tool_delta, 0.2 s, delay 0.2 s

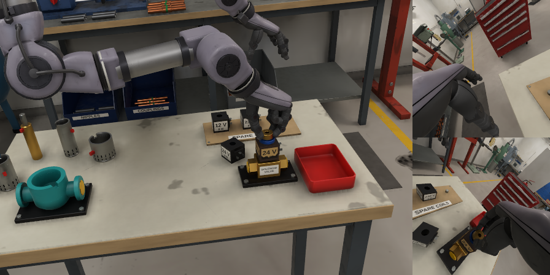R 94 469 745, 0 100 -1, 90 0 44, 17, tips 15 31 124, 22 64 125, 5 62 125, -12 42 57, -28 40 51. L 139 455 1118, 0 100 0, -95 0 -30, 96, tips 15 12 123, 26 -105 124, 5 -106 125, -16 -106 122, -40 -102 103. Camera 589, -4 54 84, 100 8 0

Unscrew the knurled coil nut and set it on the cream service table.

R501499500500501400485t501515496i499490497m500493498r500499500l500500500 L500500500500500500500
